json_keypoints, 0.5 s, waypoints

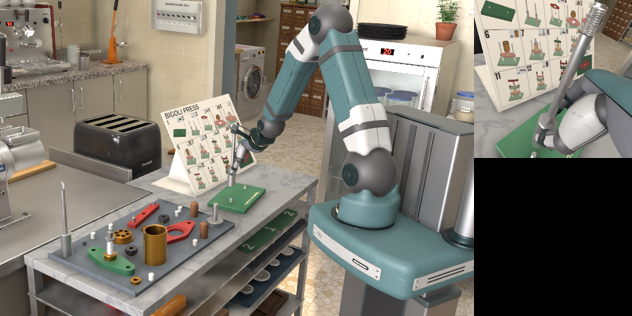R 86 -544 129, 37 -21 -91, -50 -87 0, 11, tips 16 28 124, 15 63 125, 7 45 64. Base. Camera 809 715 670, -48 -82 -33, -87 49 6
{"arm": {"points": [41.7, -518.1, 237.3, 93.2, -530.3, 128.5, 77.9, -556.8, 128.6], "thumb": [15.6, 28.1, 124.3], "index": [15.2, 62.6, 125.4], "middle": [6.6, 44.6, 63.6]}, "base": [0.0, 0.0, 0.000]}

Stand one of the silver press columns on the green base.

{"arm": {"points": [42.3, -516.2, 221.3, 90.8, -533.2, 112.4, 80.8, -550.5, 112.5], "thumb": [17.6, 48.3, 118.2], "index": [18.7, 44.4, 119.1], "middle": [6.5, 44.7, 63.5]}}
